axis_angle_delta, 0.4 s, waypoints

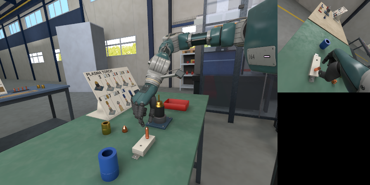R 476 90 951, 0 1 -100, 55 84 1, 14, tips 15 26 124, 15 67 125, 6 44 74, -10 40 66, -21 39 59. Base. Camera 395 530 1176, 22 -94 -24, -97 -21 -6

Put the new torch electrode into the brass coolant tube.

position: 0.1 -0.1 -3.4; gripper: 1.5; thumb: 0.0 0.0 0.0; index: 0.0 0.0 0.0; middle: 0.0 0.0 0.0; ring: 0.0 0.0 0.0; little: 0.1 0.0 -0.1
base: 0.0 0.0 0.0
